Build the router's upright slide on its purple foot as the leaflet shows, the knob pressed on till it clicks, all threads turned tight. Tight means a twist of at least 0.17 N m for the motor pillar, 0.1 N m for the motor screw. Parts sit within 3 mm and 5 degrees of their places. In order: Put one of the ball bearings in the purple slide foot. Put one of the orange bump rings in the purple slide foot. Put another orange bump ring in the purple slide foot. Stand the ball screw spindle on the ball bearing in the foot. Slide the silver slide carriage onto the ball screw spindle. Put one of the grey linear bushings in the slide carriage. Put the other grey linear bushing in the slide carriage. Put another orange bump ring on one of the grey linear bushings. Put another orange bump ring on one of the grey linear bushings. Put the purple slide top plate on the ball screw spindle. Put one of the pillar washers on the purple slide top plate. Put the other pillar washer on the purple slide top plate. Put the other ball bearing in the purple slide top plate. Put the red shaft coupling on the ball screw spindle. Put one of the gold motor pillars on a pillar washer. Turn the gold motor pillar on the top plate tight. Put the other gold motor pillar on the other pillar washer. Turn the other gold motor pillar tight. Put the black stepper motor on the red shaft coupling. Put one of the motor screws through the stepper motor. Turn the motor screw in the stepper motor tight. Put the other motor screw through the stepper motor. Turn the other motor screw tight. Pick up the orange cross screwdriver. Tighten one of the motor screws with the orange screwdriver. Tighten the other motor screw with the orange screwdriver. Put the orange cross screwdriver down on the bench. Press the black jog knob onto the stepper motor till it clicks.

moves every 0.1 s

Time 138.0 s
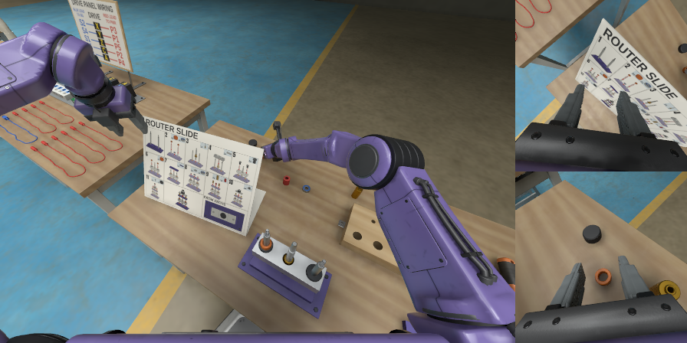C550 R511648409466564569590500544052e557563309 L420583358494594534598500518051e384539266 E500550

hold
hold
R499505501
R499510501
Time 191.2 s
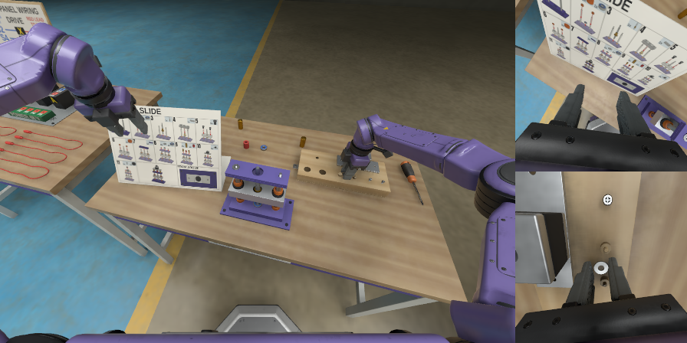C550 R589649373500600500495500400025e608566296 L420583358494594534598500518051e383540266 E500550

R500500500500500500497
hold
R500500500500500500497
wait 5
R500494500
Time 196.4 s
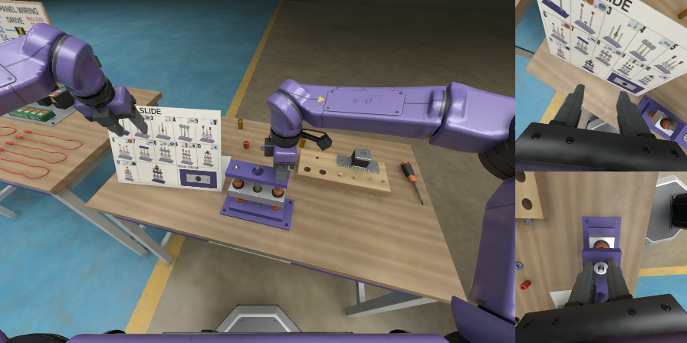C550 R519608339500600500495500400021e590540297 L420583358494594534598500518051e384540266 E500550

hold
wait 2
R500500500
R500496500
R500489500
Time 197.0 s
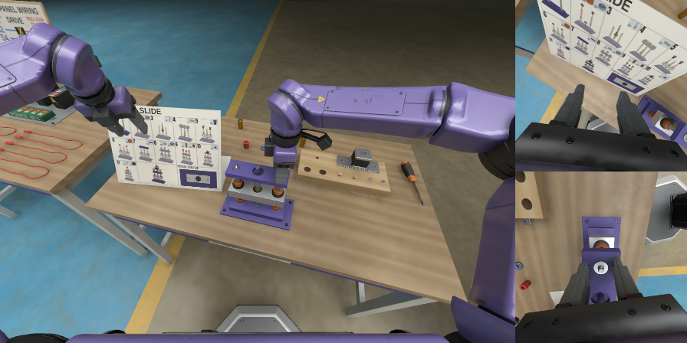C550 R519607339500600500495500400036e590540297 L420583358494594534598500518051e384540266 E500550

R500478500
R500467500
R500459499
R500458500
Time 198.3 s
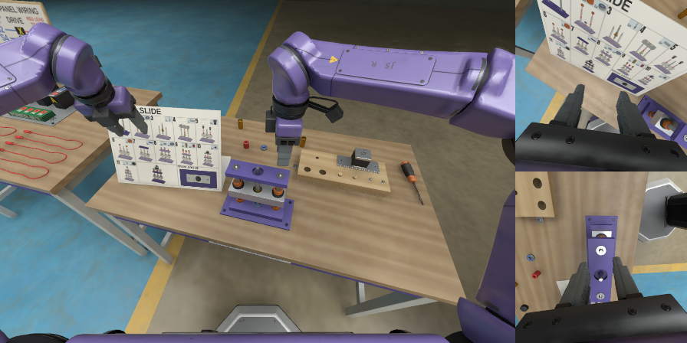C550 R519589339500600500495500400036e589533292 L420583358494594534598500518051e384540266 E500550

B515500512
B532501525
R499502504 B547502537
L497504506 B556502544
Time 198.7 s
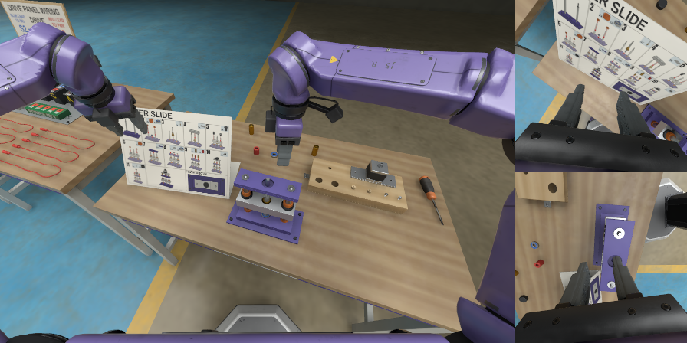C550 R519589339500600501495501400036e588533294 L420583358494594534598500518051e383540267 E500550

B559502545
R499500500 B555502543
B546502537
B530501525
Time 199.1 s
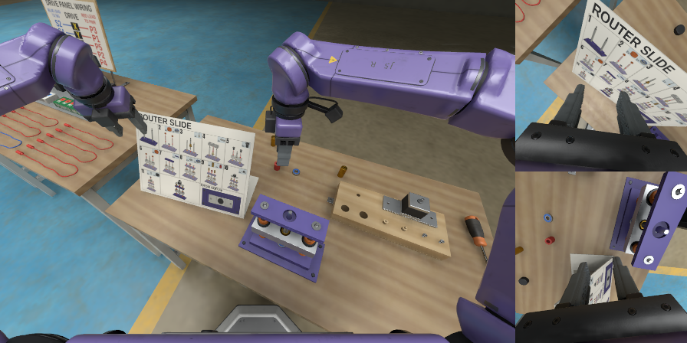C550 R519590338500600500495500400036e589532289 L420584358494594533598500518051e384540264 E500550

L501498496 B514500512
R502498496 L503498496 B503500512
B499500523
L501498498 B499500533
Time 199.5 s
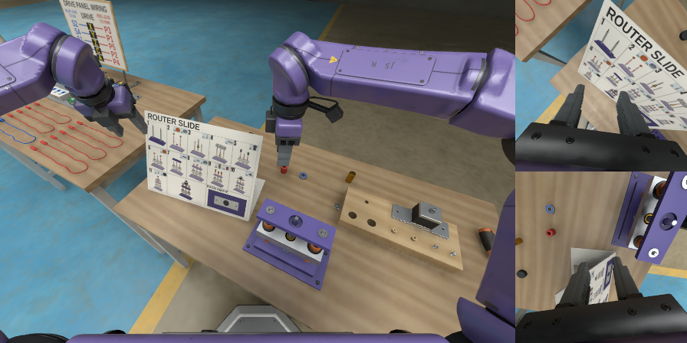C550 R518589339500600500495500400036e588533293 L420583358494594534598500518051e383540266 E500550

R497500501 L497501501 B499500527
R497501502
R501501501 L501500501
R504500499
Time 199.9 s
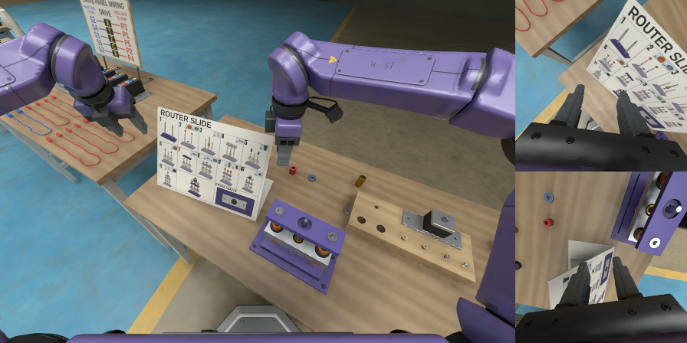C550 R519589339500600500495500400036e589532292 L420583358494594534598500518051e384540266 E500550

hold
hold
hold
hold
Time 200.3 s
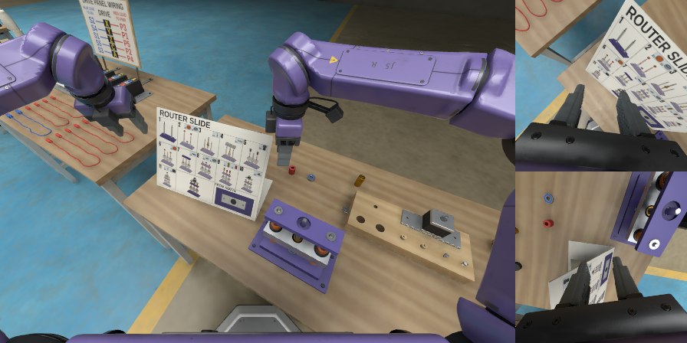C550 R519589339500600500495500400036e589533292 L420583358494594534598500518051e384539266 E500550

hold
hold
R504505503500500500518
R508513508
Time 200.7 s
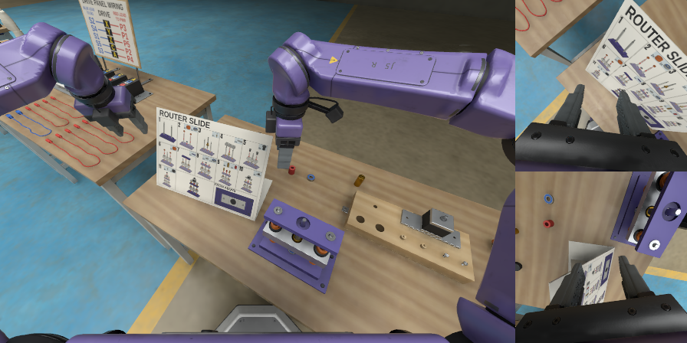C550 R519590339500600500495500400054e589533292 L420583358494594534598500518051e383540266 E500550

R516525516
R524537523
R531546529
R535552532
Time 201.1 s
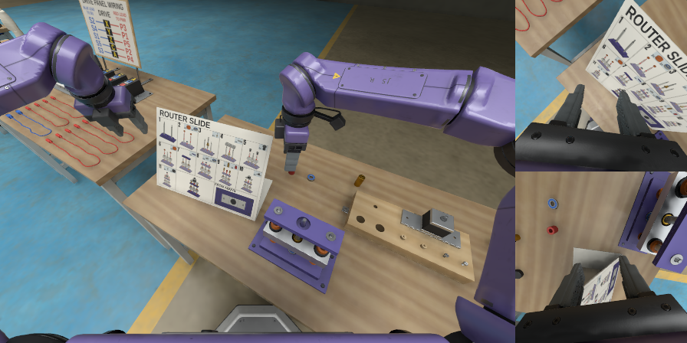C550 R525598344500600500495500400054e592537294 L420583358494594534598500518051e384540266 E500550

R536555534
R537556534
R537557535
R538557535500501500500
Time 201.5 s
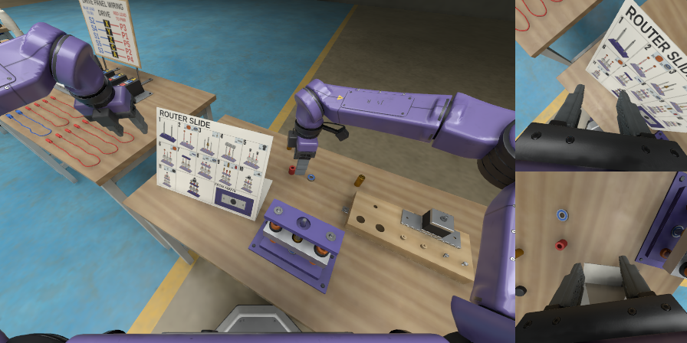C550 R537617356500600500495500400054e595545297 L420583358494594534598500518051e384540266 E500550

R538557535
R538557535
R537557535
R536557534
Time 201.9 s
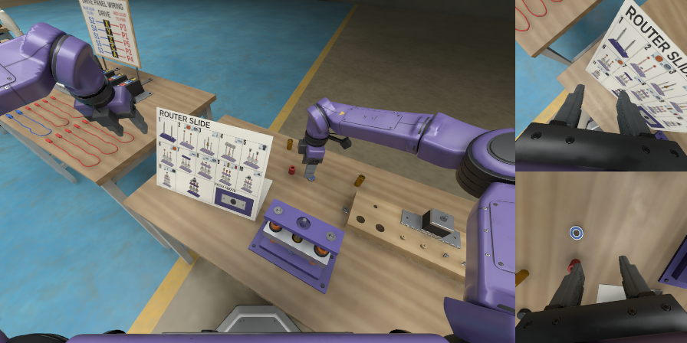C550 R548634366500600499494499400054e595555301 L420583358494594534598500518051e383540266 E500550

R533554531
R529549527
R522540520
R514530514
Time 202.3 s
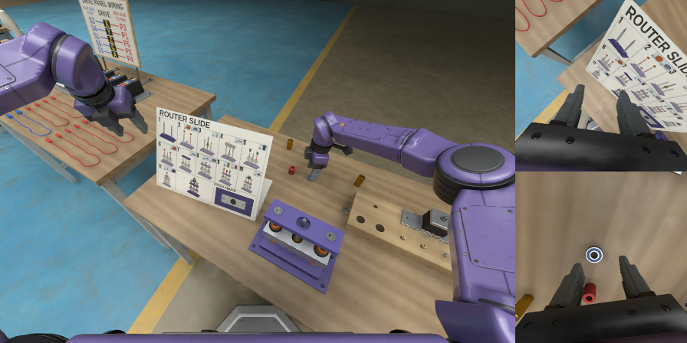C550 R556649374500600499494499400054e593565304 L420583358494594534598500518051e383540266 E500550

R507519508
hold
hold
hold
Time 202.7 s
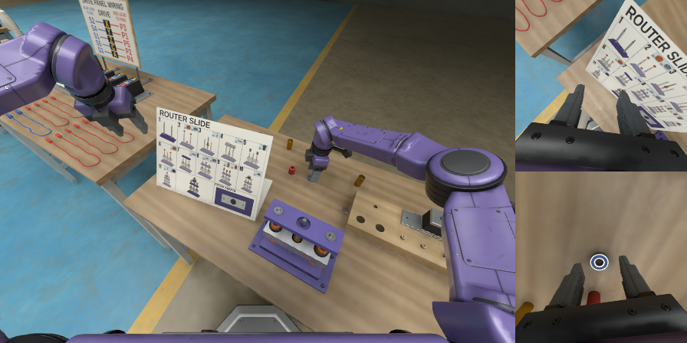C550 R558652376500600500494500400054e592568305 L420583358494594534598500518051e384540266 E500550

hold
R500506501
R500512502
R500517503
R500517502
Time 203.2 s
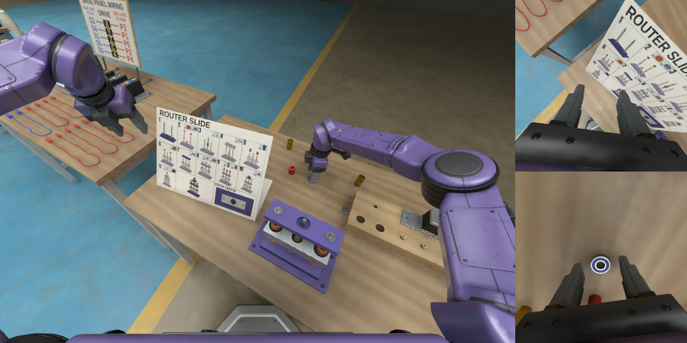C550 R558656376500600500494500400054e591570305 L420583358494594534598500518051e384540266 E500550

R500513501
hold
hold
R500501500500500500495
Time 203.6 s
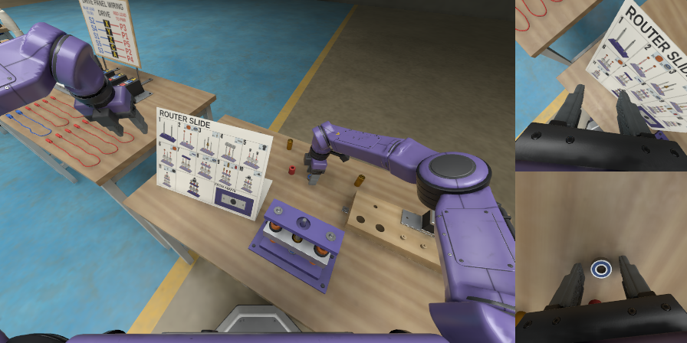C550 R558658376500600500494500400054e590572306 L420583358494594534598500518051e384540266 E500550

hold
R500500500500500500495
hold
R500500500501500500495
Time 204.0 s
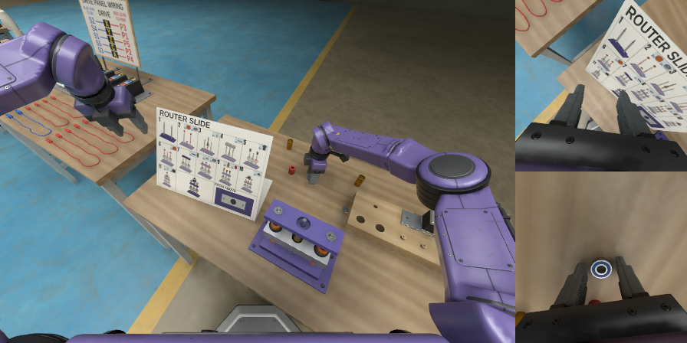C550 R558658376500600500494500400045e590572306 L420583358494594534598500518051e384540266 E500550

hold
R500500500500500500495
hold
R500500500500500500495
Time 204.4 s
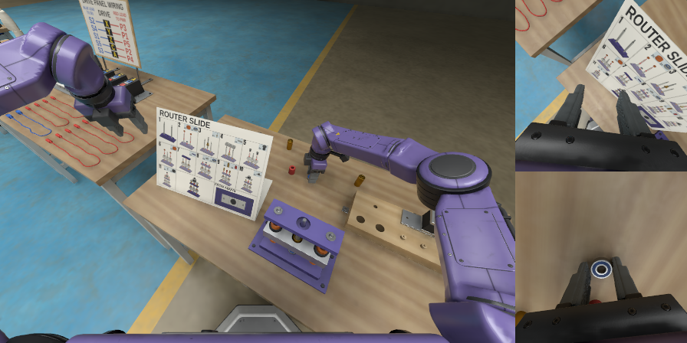C550 R558658376500600500494500400031e590572306 L420583358494594534598500518051e384540266 E500550

hold
R500500500500500500495
hold
R500500500500500500495
hold
R500500500500500500504
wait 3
R500493498
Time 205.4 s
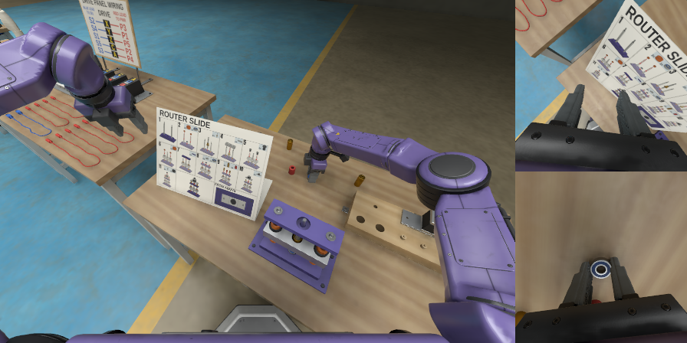C550 R558658377500600500494500400030e590572306 L420583358494594534598500518051e384540266 E500550

R498486494
R495476484500499500500
R490468472500497500500
R485461461500496500500
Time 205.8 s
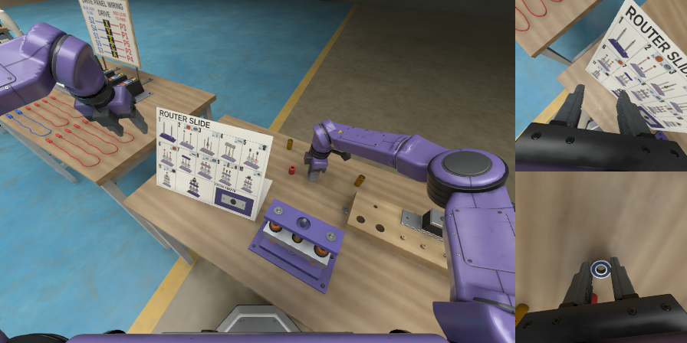C550 R557654374500600500494500400030e594568304 L420583358494594534598500518051e384540266 E500550

R482455452500495500500
R481452447499495500500
R480450445499494500500
R480450444499494500500
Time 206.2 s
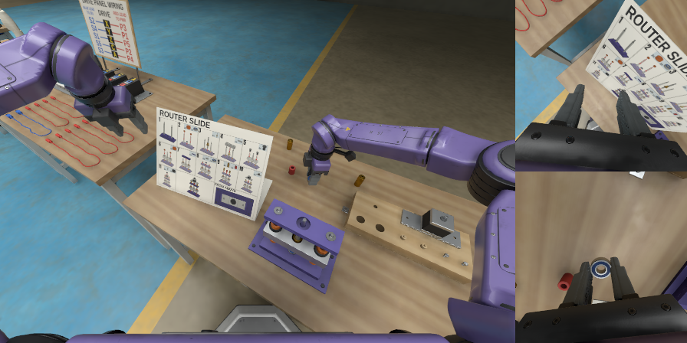C550 R551639359500600501500501400030e602557298 L420583358494594534598500518051e384540266 E500550

R479450444499494500500
R479450444499495500500
R479450444499495500500
R479450444499495500500
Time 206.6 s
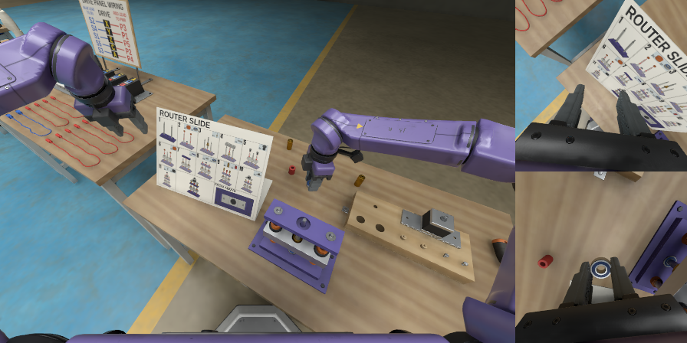C550 R545624343500600501505501400030e608549290 L420583358494594534598500518051e384540266 E500550

R479450445499494500500
R480450445499494500500
R480450445499494500500
R480450444499494500500
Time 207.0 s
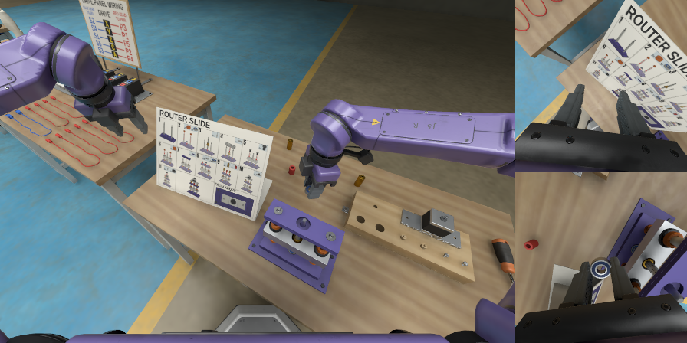C550 R539611328500600501511501401030e610542284 L420583358494594534598500518051e384540266 E500550

R479450444499495500500
R480453446499495500500
R482459450499495500500
R485470460
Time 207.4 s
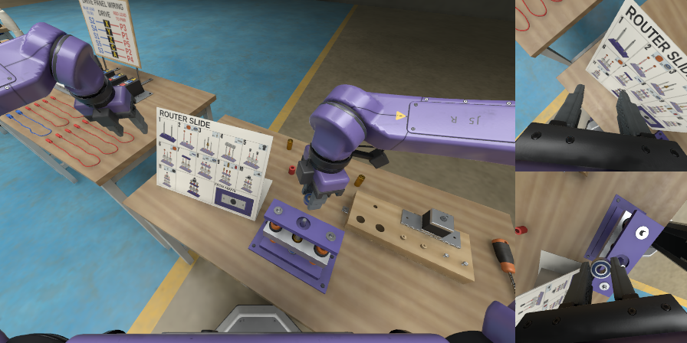C550 R533595310500600501517501401030e611536279 L420583358494594534598500518051e384540266 E500550

R489482471499497500500
R493491483
R497496491
hold
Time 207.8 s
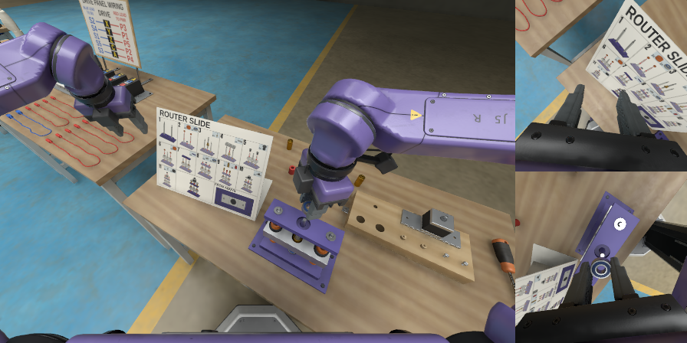C550 R530591303500600501519501402030e610533277 L420583358494594534598500518051e384539266 E500550

hold
hold
hold
R500506500
R499513500499500499500
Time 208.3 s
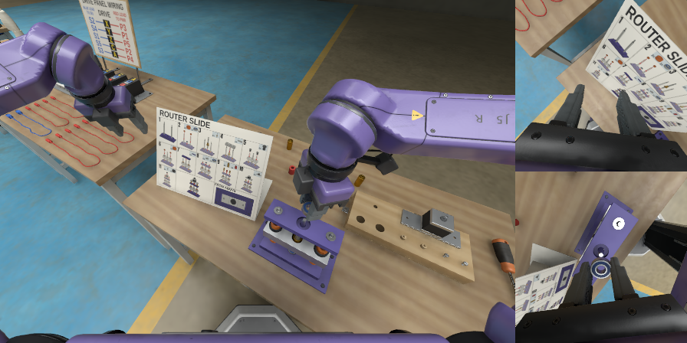C550 R530591303500600501519501402030e610533277 L420583358494594534598500518051e384540266 E500550

R500524500
R500529500
R500528500
R500522500
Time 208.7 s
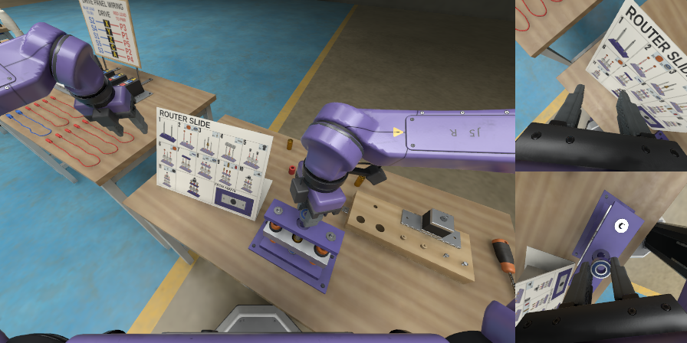C550 R530599303501600499519499402030e610535280 L420583358494594534598500518051e384540266 E500550

R500516499
R500512500
R500512500
R500512500
